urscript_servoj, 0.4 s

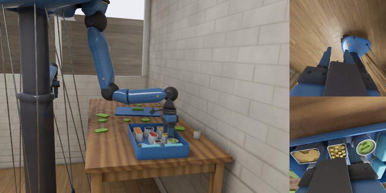R joints 76 7 92 0 -99 -24, 175 -605 34, 0 0 -100, -79 -62 0, 58. L joints 36 -5 119 0 -114 -36, 329 399 108, 0 0 -100, 0 -100 0, 42. Torso joints 788. Base. Camera -833 -949 434, 89 43 -18, 44 -90 4
servoj([1.3312, 0.1238, 1.5972, -0.0011, -1.7241, -0.4234]) # right
rq_move(97) # right
servoj([0.6340, -0.0888, 2.0738, -0.0021, -1.9890, -0.6367]) # left
rq_move(140) # left
set_torso([0.788])
set_base([0.000, 0.000, 0.0000])

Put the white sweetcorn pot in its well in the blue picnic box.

servoj([1.3256, 0.1374, 1.6513, 0.0000, -1.7925, -0.4264]) # right
rq_move(99) # right
set_base([0.000, 0.000, 0.0001])
